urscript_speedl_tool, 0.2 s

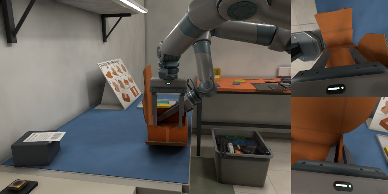R 61 346 1044, -82 56 11, 13 0 99, 26. L 77 291 812, -2 100 -1, -99 -1 16, 80. Base. Camera 374, 0 23 97, 100 2 0

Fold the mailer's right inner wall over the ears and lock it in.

speedl(in_tool([0.002, 0.019, -0.001, -0.14, 0.03, -0.26]), a=5) # right
rq_move(202) # right
speedl(in_tool([0.000, 0.000, 0.000, 0.00, 0.00, 0.00]), a=5) # left
rq_move(91) # left
set_base([0.000, 0.000, 0.00])
